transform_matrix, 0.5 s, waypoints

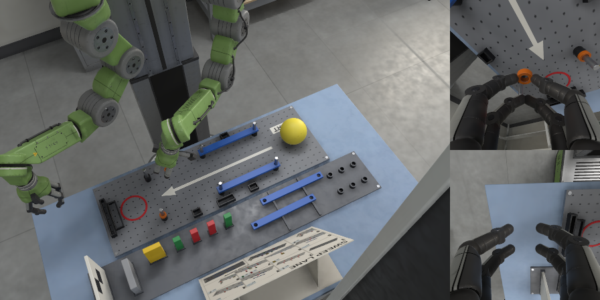R 259 -533 141, 0 0 -100, -1 100 0, 32, tips 18 -24 146, 18 24 147, -18 24 146, -18 -25 147. L 290 -156 124, -18 -28 -94, 85 -53 0, 17, tips 18 16 146, 18 -17 145, -18 -5 145, -18 5 145. Base. Camera 1010 -188 1325, -49 18 -85, 42 91 -5
right matrix: -1.000 -0.005 0.000 0.259 -0.005 1.000 -0.001 -0.533 0.000 -0.001 -1.000 0.141; gripper: 0.032; thumb: 0.018 -0.024 0.146; index: 0.018 0.024 0.147; middle: -0.018 0.024 0.146; ring: -0.018 -0.025 0.147
left matrix: 0.503 0.846 -0.179 0.290 0.798 -0.534 -0.281 -0.156 -0.333 -0.001 -0.943 0.124; gripper: 0.017; thumb: 0.018 0.016 0.146; index: 0.018 -0.017 0.145; middle: -0.018 -0.005 0.145; ring: -0.018 0.005 0.145
base: 0.000 0.000 0.000

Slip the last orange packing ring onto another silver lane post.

right matrix: -1.000 -0.005 0.001 0.259 -0.005 1.000 -0.002 -0.533 -0.001 -0.002 -1.000 0.141
left matrix: 0.658 0.714 -0.238 0.230 0.671 -0.700 -0.243 -0.228 -0.340 0.000 -0.940 0.106; gripper: 0.002; thumb: 0.019 -0.001 0.139; index: 0.018 0.007 0.134; middle: -0.018 0.017 0.132; ring: -0.018 -0.018 0.132
